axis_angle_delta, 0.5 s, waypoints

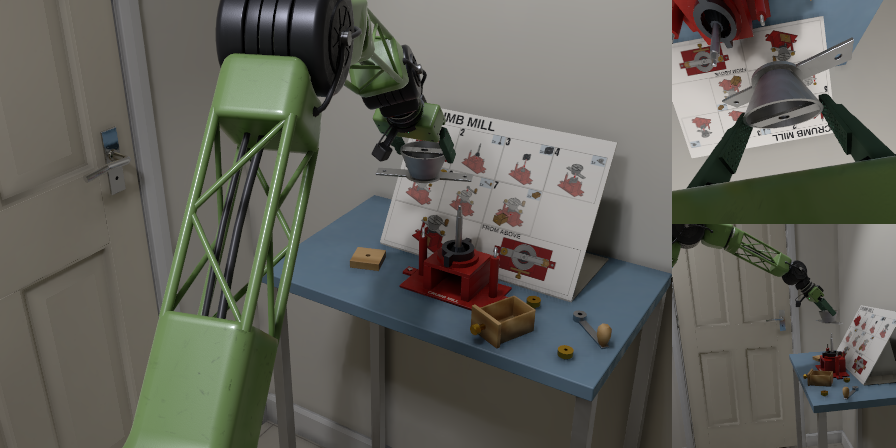R 1104 64 256, 64 -7 -76, 11 99 0, 88. Base. Camera -266 -352 832, 82 36 -45, 39 -92 -3

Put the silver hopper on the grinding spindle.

position: -2.7 -7.0 -3.0; rotation: 0.00 0.02 -1.00 19.4; gripper: 8.0
base: 0.0 0.0 0.0
